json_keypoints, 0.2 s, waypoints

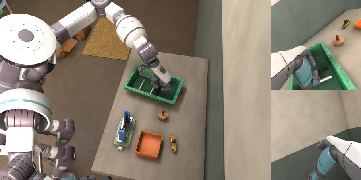R 404 -606 328, 85 5 -53, 27 -90 35, 119, tips 21 -14 152, 30 130 154, 6 130 155. L 762 24 28, -10 4 -99, -87 48 11, 4, tips 24 -41 133, 27 -76 135, 9 -55 93. Base. Camera 488 -842 1122, 10 62 -78, 99 -15 0
{"right": {"points": [302.4, -611.5, 391.8, 385.4, -543.6, 304.0, 422.4, -668.6, 352.2], "thumb": [21.3, -13.6, 151.9], "index": [29.9, 129.6, 153.6], "middle": [5.7, 130.2, 154.5]}, "left": {"points": [774.1, 18.9, 147.6, 751.7, 29.9, 29.6, 772.5, 18.5, 27.0], "thumb": [24.2, -40.8, 132.9], "index": [26.5, -75.6, 135.0], "middle": [8.8, -54.6, 93.0]}, "base": [0.0, 0.0, 0.000]}

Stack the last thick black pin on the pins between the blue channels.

{"left": {"points": [775.7, 16.7, 140.7, 748.3, 33.1, 24.4, 768.5, 20.5, 20.3], "thumb": [24.1, -40.8, 133.0], "index": [26.3, -75.4, 134.9], "middle": [8.8, -53.8, 92.3]}, "base": [-0.2, -0.6, 0.000]}
